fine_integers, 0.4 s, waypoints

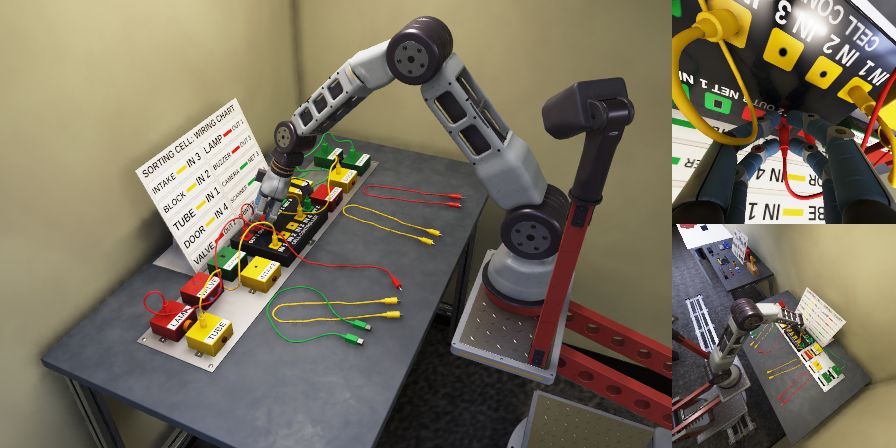R 958 45 76, 36 19 -91, -47 88 0, 4, tips 18 -10 147, 18 10 147, -18 12 147, -18 -12 147. Base. Camera 269 1028 930, 35 -72 -60, -91 -42 -2
95842,4476,7572,-6568,26548,1391,446,1837,-1016,14718,1842,1030,14655,-1842,1195,14686,-1842,-1200,14692,0,0,0

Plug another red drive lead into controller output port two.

95770,4430,7040,-7064,28437,721,447,1837,-1020,14715,1842,1040,14651,-1842,-1405,13387,-1842,1496,13394,1,8,1
